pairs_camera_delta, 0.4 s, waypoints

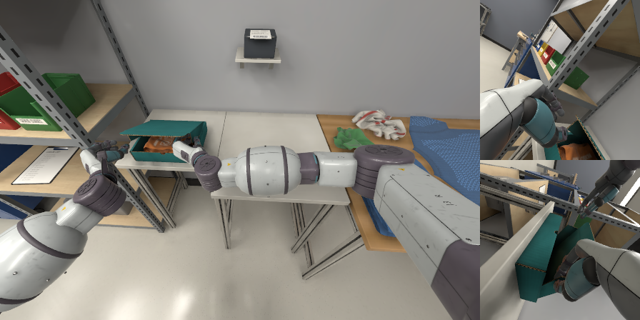R -191 -85 726, 7 -56 83, -98 -17 -4, 0, tips 22 50 152, 29 67 153, 6 70 154. L -439 -49 643, 12 -47 87, 99 14 -5, 25, tips 21 -36 153, 30 -81 155, 6 -81 154. Base. Head 0 48. Camera 584, 0 -67 -74

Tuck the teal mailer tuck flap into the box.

R: position x=+0 y=+0 z=+0 rotation rx=+0.0 ry=+0.0 rz=+0.1 thumb thumb_x=+3 thumb_y=+14 thumb_z=-5 index index_x=+0 index_y=-9 index_z=-4 middle middle_x=+0 middle_y=-3 middle_z=-1 | L: position x=+12 y=-1 z=-25 rotation rx=-5.5 ry=-1.3 rz=+12.9 grip=+4 thumb thumb_x=+0 thumb_y=+2 thumb_z=+0 index index_x=+0 index_y=-2 index_z=+0 middle middle_x=+0 middle_y=-2 middle_z=+0
